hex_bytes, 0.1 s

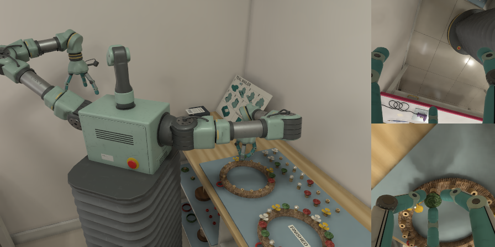R 287 767 1078, 0 100 0, 61 0 -79, 27, tips 0 -21 146, 19 11 146, -19 11 146. L -508 460 1203, 0 100 0, 94 0 -34, 142, tips 0 82 147, 71 -41 147, -71 -41 147. Base. Camera 1657, 0 48 88, 100 1 0

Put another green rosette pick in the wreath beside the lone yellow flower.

8007FC82A800800800E9C800800800800800800800800800800800800800800800000800800800800800800800800800800800800
